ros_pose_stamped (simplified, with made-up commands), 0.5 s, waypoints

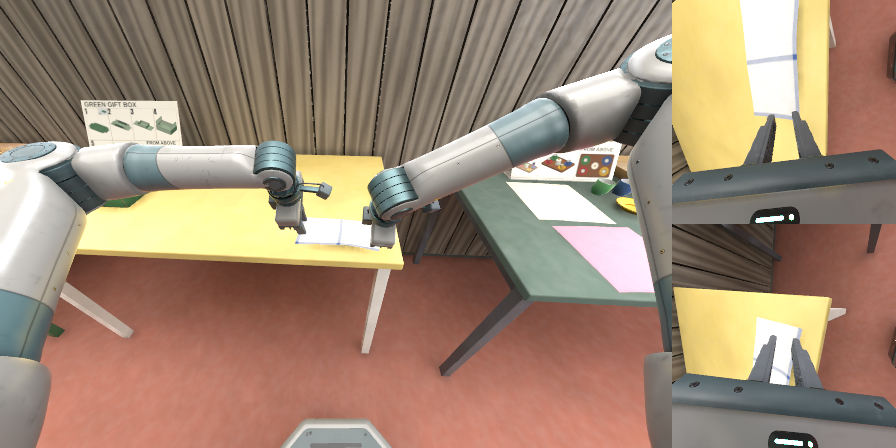R 587 -113 76, 52 -6 -85, -85 11 -52, 27. L 616 96 83, 42 -4 -91, -91 0 -42, 29. Base. Head 0 41. Camera 140 0 508, 75 0 -66, 0 -100 0
right_pose: {position: {x: 0.5868, y: -0.1128, z: 0.0757}, orientation: {x: -0.637, y: 0.722, z: -0.203, w: 0.180}}
right_gripper: {position: 0.0269}
left_pose: {position: {x: 0.6155, y: 0.0961, z: 0.0827}, orientation: {x: -0.687, y: 0.694, z: -0.166, w: 0.136}}
left_gripper: {position: 0.0290}
base: {forward: 0.0000, left: 0.0000, turn_left: 0.000}
head: {pan: -0.002, tilt: 0.722}

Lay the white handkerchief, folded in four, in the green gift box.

right_pose: {position: {x: 0.5949, y: -0.1338, z: 0.0982}, orientation: {x: -0.652, y: 0.731, z: -0.151, w: 0.135}}
right_gripper: {position: 0.0309}
left_pose: {position: {x: 0.6284, y: 0.0849, z: 0.0943}, orientation: {x: -0.778, y: 0.615, z: -0.101, w: 0.081}}
left_gripper: {position: 0.0370}
base: {forward: -0.0002, left: -0.0002, turn_left: 0.000}
head: {pan: -0.005, tilt: 0.722}
